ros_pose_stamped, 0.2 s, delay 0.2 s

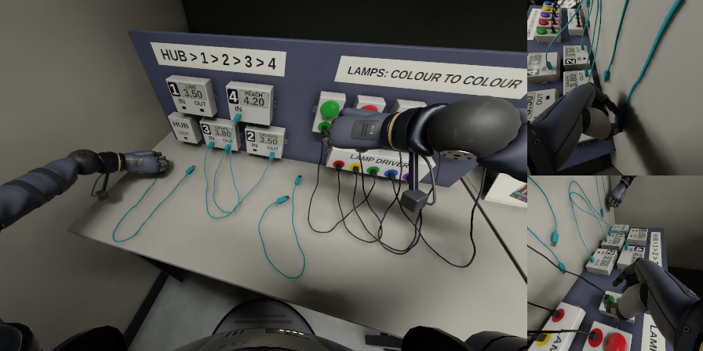R 470 -181 1059, 72 -19 -67, 26 97 0, 17, tips 15 24 124, 15 70 126, 6 43 74, -10 40 66, -22 39 60. L 618 396 834, 74 -4 -67, 5 100 0, 6, tips 15 -31 125, 15 -61 126, 6 -43 74, -10 -40 66, -21 -39 59. Base. Head 0 48. Camera 129 0 1321, 67 0 -74, 0 -100 0
right_pose: {position: {x: 0.4705, y: -0.1810, z: 1.0594}, orientation: {x: 0.119, y: 0.906, z: -0.053, w: 0.404}}
right_gripper: {position: 0.0174}
right_thumb: {thumb_x: 0.0151, thumb_y: 0.0242, thumb_z: 0.1240}
right_index: {index_x: 0.0150, index_y: 0.0702, index_z: 0.1256}
right_middle: {middle_x: 0.0062, middle_y: 0.0431, middle_z: 0.0740}
right_ring: {ring_x: -0.0103, ring_y: 0.0404, ring_z: 0.0662}
right_little: {little_x: -0.0215, little_y: 0.0392, little_z: 0.0596}
left_pose: {position: {x: 0.6184, y: 0.3962, z: 0.8340}, orientation: {x: 0.025, y: 0.913, z: -0.010, w: 0.406}}
left_gripper: {position: 0.0058}
left_thumb: {thumb_x: 0.0152, thumb_y: -0.0315, thumb_z: 0.1247}
left_index: {index_x: 0.0155, index_y: -0.0610, index_z: 0.1261}
left_middle: {middle_x: 0.0062, middle_y: -0.0434, middle_z: 0.0742}
left_ring: {ring_x: -0.0097, ring_y: -0.0400, ring_z: 0.0658}
left_little: {little_x: -0.0212, little_y: -0.0389, little_z: 0.0592}
base: {forward: 0.0000, left: 0.0000, turn_left: 0.000}
head: {pan: 0.001, tilt: 0.838}

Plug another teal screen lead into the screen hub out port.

right_pose: {position: {x: 0.4706, y: -0.1811, z: 1.0593}, orientation: {x: 0.119, y: 0.906, z: -0.053, w: 0.404}}
right_gripper: {position: 0.0176}
right_thumb: {thumb_x: 0.0153, thumb_y: 0.0240, thumb_z: 0.1240}
right_index: {index_x: 0.0148, index_y: 0.0698, index_z: 0.1255}
right_middle: {middle_x: 0.0064, middle_y: 0.0431, middle_z: 0.0739}
right_ring: {ring_x: -0.0103, ring_y: 0.0405, ring_z: 0.0662}
right_little: {little_x: -0.0206, little_y: 0.0389, little_z: 0.0595}
left_pose: {position: {x: 0.6193, y: 0.3960, z: 0.8391}, orientation: {x: 0.029, y: 0.913, z: -0.012, w: 0.406}}
left_gripper: {position: 0.0000}
left_thumb: {thumb_x: 0.0169, thumb_y: -0.0487, thumb_z: 0.1188}
left_index: {index_x: 0.0188, index_y: -0.0429, index_z: 0.1194}
left_middle: {middle_x: 0.0062, middle_y: -0.0434, middle_z: 0.0713}
left_ring: {ring_x: -0.0097, ring_y: -0.0400, ring_z: 0.0628}
left_little: {little_x: -0.0202, little_y: -0.0389, little_z: 0.0562}
base: {forward: 0.0001, left: 0.0000, turn_left: 0.000}
